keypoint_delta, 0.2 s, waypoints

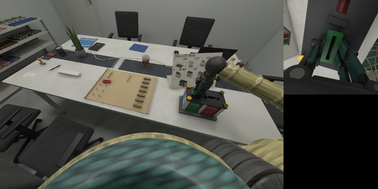R 384 531 447, 9 99 8, -27 10 -96, 31. Base. Head -15 51. Camera 709, 0 78 63, 100 0 0

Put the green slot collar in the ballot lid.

R507501508478507459494497517 B500500500 E500500
